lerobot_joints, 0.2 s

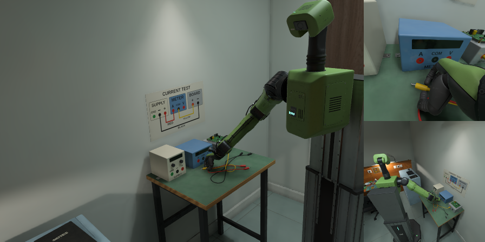R joints -35 52 77 -40 140, 240 -623 -2, 40 -4 -91, -16 -99 -3, 8, tips 17 30 106, 18 63 107, 6 44 75, -10 40 66. Torso joints 818. Base. Camera 869 796 801, -32 -90 -29, -93 35 -8
{"j1.pos": -35.1, "j2.pos": 52.3, "j3.pos": 77.5, "j4.pos": -39.6, "j5.pos": 140.4, "grip.pos": 8, "thumb_x.pos": 17.1, "thumb_y.pos": 30.4, "thumb_z.pos": 106.3, "index_x.pos": 18.2, "index_y.pos": 63.2, "index_z.pos": 107.5, "middle_x.pos": 6.5, "middle_y.pos": 43.7, "middle_z.pos": 74.5, "ring_x.pos": -10.1, "ring_y.pos": 39.8, "ring_z.pos": 65.8, "t1.pos": 818.0, "forward.pos": 0.0, "left.pos": 0.0, "turn_left.pos": 0.0}

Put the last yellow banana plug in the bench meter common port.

{"j1.pos": -35.1, "j2.pos": 52.2, "j3.pos": 77.4, "j4.pos": -39.6, "j5.pos": 140.4, "grip.pos": 8, "thumb_x.pos": 17.2, "thumb_y.pos": 30.3, "thumb_z.pos": 106.4, "index_x.pos": 18.2, "index_y.pos": 62.3, "index_z.pos": 107.4, "middle_x.pos": 6.5, "middle_y.pos": 43.8, "middle_z.pos": 73.8, "ring_x.pos": -10.1, "ring_y.pos": 39.8, "ring_z.pos": 65.9, "t1.pos": 818.0, "forward.pos": 0.0, "left.pos": 0.0, "turn_left.pos": 0.0}
